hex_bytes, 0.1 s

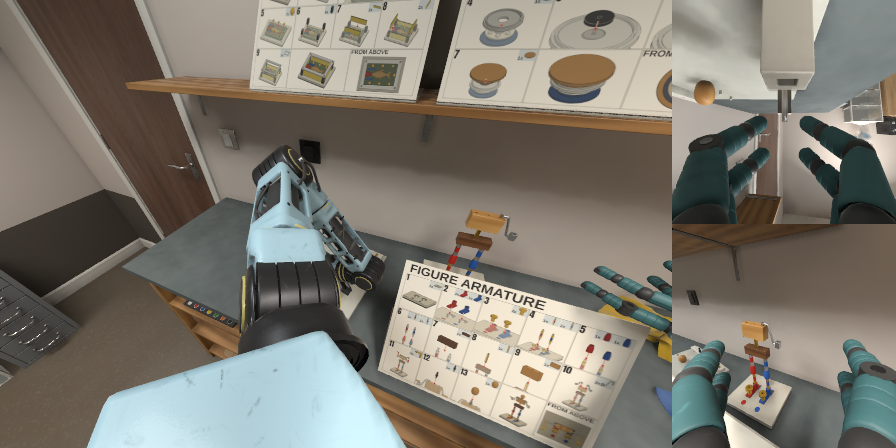R 513 315 245, -10 8 99, 100 0 10, 112, tips 19 -66 131, 19 66 131, -19 66 131, -19 -66 131. L -86 538 462, -76 45 47, -53 0 -85, 31, tips 19 23 131, 19 -24 131, -19 -23 131, -19 24 131. Base. Head 72 38. Camera 652, 0 62 78, 100 0 0

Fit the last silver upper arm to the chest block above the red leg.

8008008008008008000008008008008008008008008008008008008008307F981D800800800C6080081980D8007CE8198007C181980083F819800800800800800
